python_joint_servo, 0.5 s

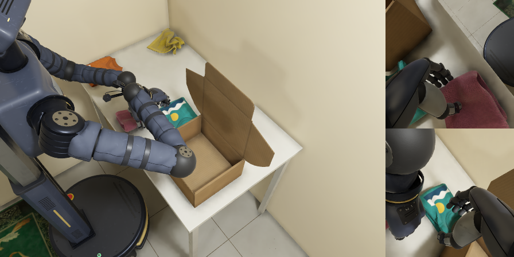R joints 62 38 -87 129 30 -79 70, 422 -51 953, 0 0 -100, 93 38 0, 50, tips 15 14 124, 21 79 125, 4 79 125, -12 80 122, -27 82 109. L joints 25 20 -55 108 41 -89 -29, 362 35 825, 1 34 -94, 0 94 34, 45, tips 15 -17 124, 21 -77 126, 4 -76 125, -13 -77 122, -28 -78 109. Torso joints 766. Base. Camera 79 -804 1933, 34 48 -81, 81 -58 0
right.servo_j([1.089, 0.671, -1.514, 2.257, 0.519, -1.375, 1.226])
right.gripper.move(0.050)
right.move_thumb(0.015, 0.014, 0.124)
right.move_index(0.021, 0.079, 0.125)
right.move_middle(0.004, 0.079, 0.125)
right.move_ring(-0.012, 0.080, 0.122)
right.move_little(-0.027, 0.082, 0.109)
left.servo_j([0.431, 0.357, -0.961, 1.883, 0.712, -1.551, -0.512])
left.gripper.move(0.045)
left.move_thumb(0.015, -0.017, 0.124)
left.move_index(0.021, -0.077, 0.126)
left.move_middle(0.004, -0.076, 0.125)
left.move_ring(-0.013, -0.077, 0.122)
left.move_little(-0.028, -0.078, 0.109)
torso.move(0.766)
base.move(0.000, 0.000, 0.000)

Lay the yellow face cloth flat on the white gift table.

right.gripper.move(0.051)
right.move_thumb(0.015, 0.013, 0.125)
right.move_middle(0.004, 0.080, 0.125)
right.move_ring(-0.013, 0.080, 0.122)
left.servo_j([0.435, 0.388, -0.911, 1.943, 0.781, -1.560, -0.516])
left.move_thumb(0.015, -0.016, 0.124)
left.move_middle(0.004, -0.077, 0.125)
left.move_little(-0.028, -0.079, 0.109)
